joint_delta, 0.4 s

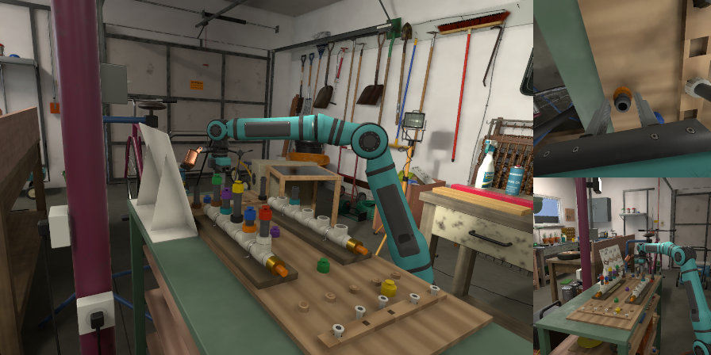R joints 48 19 76 0 85 -48, 589 -590 55, 0 0 -100, 0 100 0, 42. Camera 1126 525 376, -55 -80 -22, -83 55 6

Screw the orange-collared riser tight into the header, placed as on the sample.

R500500500500500500460
